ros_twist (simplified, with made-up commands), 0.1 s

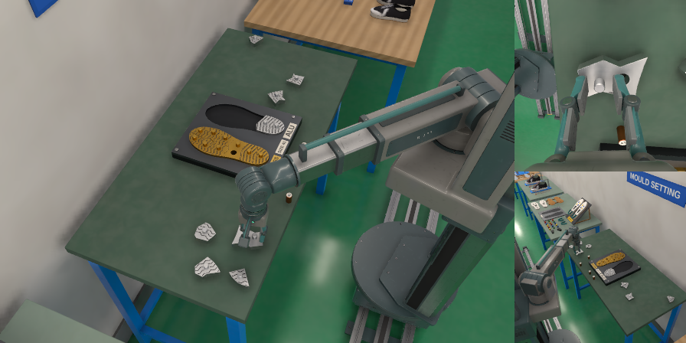R 375 538 886, 0 0 -100, 92 39 0, 32. Base. Camera -13 1063 2009, 36 -50 -79, -82 -58 -1

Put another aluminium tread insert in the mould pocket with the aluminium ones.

twist: {linear: {x: 0.000, y: 0.000, z: 0.000}, angular: {x: 0.00, y: 0.00, z: -0.03}}
gripper: {position: 0.001}
cmd_vel: {linear: {x: 0.000, y: 0.000}, angular: {z: 0.00}}
